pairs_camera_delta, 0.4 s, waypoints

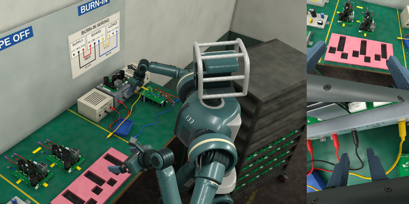R -137 -62 2019, -39 71 59, 50 -38 78, 31. L -115 212 1220, -69 13 71, 59 -47 66, 110. Base. Camera 2116, 6 -78 -62

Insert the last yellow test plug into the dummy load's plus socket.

R: position x=-73 y=+81 z=-107 rotation rx=-1.2 ry=-10.4 rz=-5.0 grip=+3 | L: position x=+0 y=+0 z=+0 | base forward=+0 left=+0 turn_left=+0.0
